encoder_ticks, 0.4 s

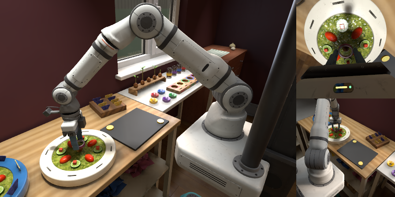R joints -42 48 89 0 47 -1, 495 397 888, -5 -4 -100, 68 -73 -1, 50. Torso joints 545. Base. Camera -101 689 1406, 56 -69 -45, -77 -64 3
1567,2592,3061,2052,2577,2038,50,545,0,0,2048

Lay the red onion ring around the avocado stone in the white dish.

1567,2625,3059,2052,2547,2038,50,545,0,0,2048
